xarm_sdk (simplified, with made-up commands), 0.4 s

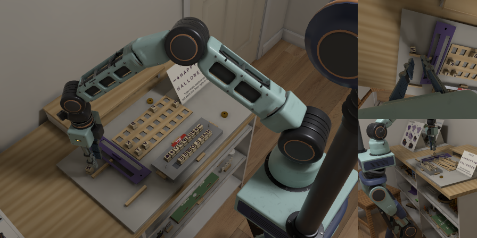R 553 279 94, -1 0 -100, 45 -89 0, 24. Base. Camera -126 626 1095, 44 -49 -76, -76 -65 -2
arm.set_servo_cartesian([553.3, 279.2, 93.8, -179.8, 0.7, 26.8])
arm.set_gripper_position(148)
base.move(0.0, 0.0, 0.0)

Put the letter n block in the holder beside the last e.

arm.set_servo_cartesian([576.1, 302.4, 79.1, -179.8, 0.2, 19.6])
base.move(-0.1, -0.1, 0.0)
